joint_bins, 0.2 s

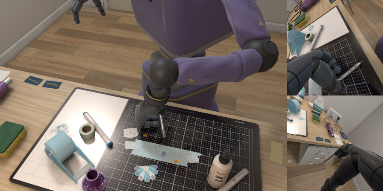R joints 101 12 -92 117 53 -98 103, 458 13 900, 0 0 -100, 100 0 0, 83, tips 17 -11 104, 26 92 107, 7 92 107. L joints 21 61 -7 99 65 -86 -12, 444 474 763, -39 16 -91, -83 37 42, 18, tips 16 -1 106, 26 -34 96, 7 -34 96. Torso joints 238. Camera 697 884 1338, -34 -64 -69, -88 47 0

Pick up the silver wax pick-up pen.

128 128 128 128 128 128 128 255 128 128 128 128 128 128 128 128 128 128 127 127 127 127 129 127 57 128 128 128 128 128 128 128 128 128 128
